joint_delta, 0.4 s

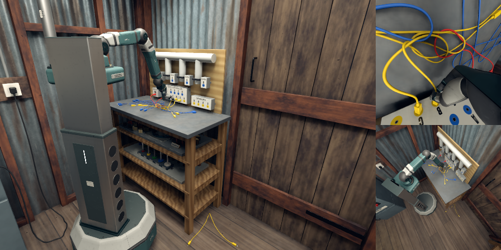R joints 13 72 86 -19 -115, 690 -187 905, 57 -70 -43, 31 67 -68, 0, tips 17 40 124, 17 51 125, 7 45 63. Torso joints 844. Base. Camera -915 -795 1325, 90 27 -35, 29 -96 1

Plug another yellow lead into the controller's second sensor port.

R498491514494501523t498480499i498524500m500499511 B500500500
